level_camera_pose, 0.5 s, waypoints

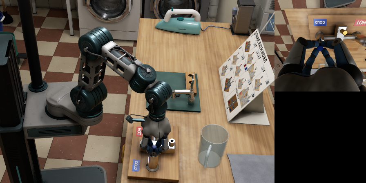R 99 1083 998, 0 100 0, 76 0 65, 18, tips 0 -19 156, 18 0 157, 0 18 157, -19 0 157. Base. Camera 1221, 2 63 77, 100 -3 0
R525771500500600500576500565018t500500500i500500500m500500500r500500500 B500500500

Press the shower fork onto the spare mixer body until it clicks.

R532762514525596487574490566036t500490501i510500500m500509501r490500500
